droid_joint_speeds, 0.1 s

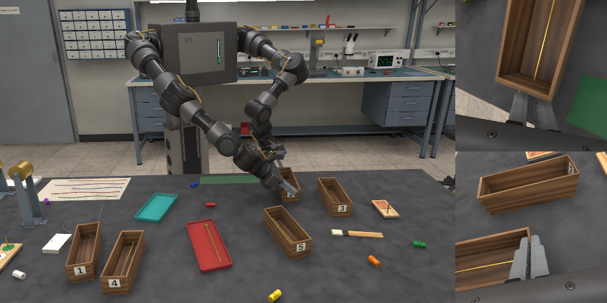R joints 69 1 -122 43 -1 12 -91, 691 59 49, 38 68 -62, 88 -48 0, 3. L joints 79 3 -126 88 -71 -29 -28, 509 149 23, 32 29 -90, -43 -80 -41, 11. Torso joints 830. Base. Camera 1514 -667 635, -81 46 -37, 50 87 -2

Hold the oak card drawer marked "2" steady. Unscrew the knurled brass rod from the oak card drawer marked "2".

[-0.01, 0.01, 0.00, -0.01, 0.01, 0.01, 0.00, 1.00, -0.02, 1.12, 0.28, -0.06, 1.52, 1.41, -1.46, 1.00, 0.002, 0.000, 0.000, 0.00]
